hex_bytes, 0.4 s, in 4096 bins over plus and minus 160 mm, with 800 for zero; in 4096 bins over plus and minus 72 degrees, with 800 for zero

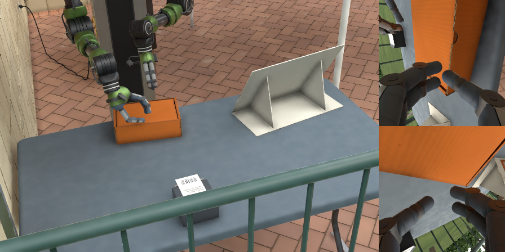R -222 1013 1555, 71 71 3, 49 -52 71, 21, tips 0 -19 146, 12 19 147, -12 20 146. L -202 1009 1766, 18 60 -78, -4 79 61, 0, tips 0 9 145, 12 -8 146, -12 -8 146. Base. Camera 1876, -3 57 82, 100 5 0

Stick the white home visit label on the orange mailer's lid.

7FE7F87FE800800800EFE80082D7F48007D08038007E1802496668AA08467157E2C618008498018007B58028007BA7FF800800800
